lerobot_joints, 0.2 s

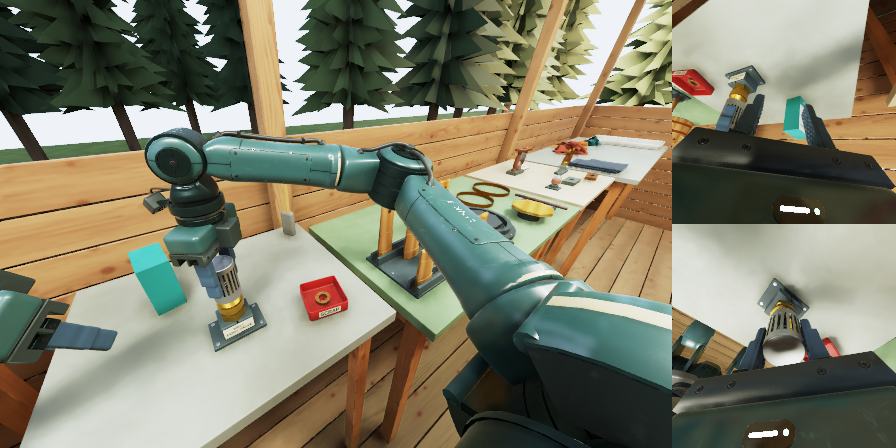R joints 102 23 -86 92 101 -98 -162, 458 -62 920, 0 0 -100, 78 -62 0, 45. L joints 117 48 -94 127 93 -72 47, 405 100 956, 40 -28 -88, 57 82 0, 53. Torso joints 246. Base. Camera 103 -52 1199, 71 -50 -50, -57 -82 0
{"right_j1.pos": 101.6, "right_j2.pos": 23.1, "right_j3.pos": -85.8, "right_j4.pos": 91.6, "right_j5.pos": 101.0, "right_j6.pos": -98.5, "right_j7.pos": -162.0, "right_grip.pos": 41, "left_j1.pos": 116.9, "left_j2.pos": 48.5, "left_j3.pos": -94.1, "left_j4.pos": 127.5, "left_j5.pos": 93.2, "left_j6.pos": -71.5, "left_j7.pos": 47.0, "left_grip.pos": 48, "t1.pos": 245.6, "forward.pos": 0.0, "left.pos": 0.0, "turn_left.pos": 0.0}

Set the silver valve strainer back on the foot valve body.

{"right_j1.pos": 101.3, "right_j2.pos": 23.4, "right_j3.pos": -85.8, "right_j4.pos": 92.1, "right_j5.pos": 101.0, "right_j6.pos": -98.2, "right_j7.pos": -161.8, "right_grip.pos": 32, "left_j1.pos": 116.9, "left_j2.pos": 48.4, "left_j3.pos": -94.1, "left_j4.pos": 127.4, "left_j5.pos": 93.3, "left_j6.pos": -71.5, "left_j7.pos": 47.0, "left_grip.pos": 48, "t1.pos": 245.4, "forward.pos": -0.1, "left.pos": 0.1, "turn_left.pos": 0.0}
